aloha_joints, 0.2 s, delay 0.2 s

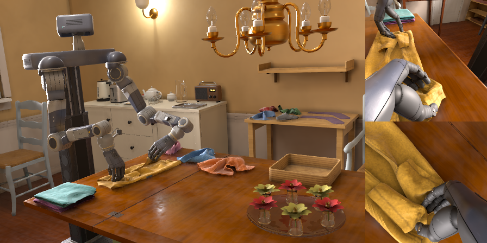R joints 27 4 -34 98 6 -89 3, 380 -150 792, -43 3 -90, 90 11 -42, 30, tips 15 24 124, 21 69 125, 4 70 125, -13 70 121, -28 72 109. L joints 31 32 -43 56 64 -112 -72, 354 163 805, -61 2 -79, 5 100 -2, 40, tips 15 -19 124, 21 -74 126, 4 -74 125, -13 -75 122, -28 -77 109. Torso joints 628. Base. Camera 1687 -1253 1362, -61 77 -19, 79 61 -7
[0.548, 0.561, -0.755, 0.972, 1.111, -1.960, -1.249, 0.42, 0.015, -0.019, 0.124, 0.021, -0.074, 0.126, 0.004, -0.074, 0.125, -0.013, -0.075, 0.122, -0.028, -0.077, 0.109, 0.479, 0.064, -0.601, 1.717, 0.097, -1.555, 0.054, 0.32, 0.015, 0.024, 0.124, 0.021, 0.069, 0.125, 0.004, 0.070, 0.125, -0.013, 0.070, 0.121, -0.028, 0.072, 0.109, 0.628, 0.000, 0.000, 0.000]

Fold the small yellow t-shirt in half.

[0.577, 0.571, -0.789, 1.019, 1.147, -1.980, -1.208, 0.42, 0.015, -0.018, 0.124, 0.021, -0.075, 0.125, 0.004, -0.075, 0.125, -0.012, -0.075, 0.121, -0.028, -0.077, 0.109, 0.473, 0.082, -0.602, 1.760, 0.107, -1.612, 0.068, 0.31, 0.015, 0.024, 0.124, 0.021, 0.070, 0.125, 0.004, 0.069, 0.126, -0.012, 0.069, 0.122, -0.027, 0.071, 0.109, 0.628, 0.000, 0.000, 0.000]
